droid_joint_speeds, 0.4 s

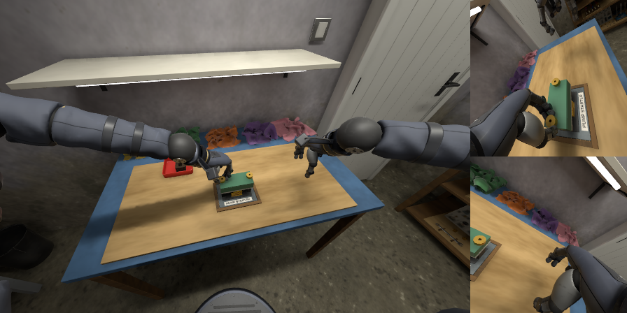R joints 121 64 -119 128 65 -64 70, 491 -244 184, 0 1 -100, 100 0 0, 70, tips 15 4 124, 24 89 125, 6 89 125, -10 40 66, -21 39 60. L joints 115 31 -126 115 72 -31 47, 490 33 121, 0 1 -100, -65 76 0, 17, tips 15 -31 124, 24 -63 125, 6 -63 125, -10 -41 57, -21 -40 52. Torso joints 649. Base. Head -2 43. Camera 133 -3 566, 73 -2 -69, -3 -100 0

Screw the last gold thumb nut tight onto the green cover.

[-0.01, 0.00, -0.01, 0.00, -0.01, 0.01, 0.00, 0.27, 0.000, 0.000, 0.000, 0.000, 0.000, 0.000, 0.000, 0.000, 0.000, 0.000, 0.000, 0.000, 0.000, 0.000, 0.000, -0.50, 0.20, 0.57, -0.37, 1.28, -0.28, -2.36, 0.98, 0.001, 0.003, 0.000, 0.000, 0.000, 0.000, 0.000, 0.000, 0.000, -0.002, -0.002, -0.001, -0.002, -0.004, -0.004, 0.003, 0.000, 0.000, 0.000, 0.00, 0.00]
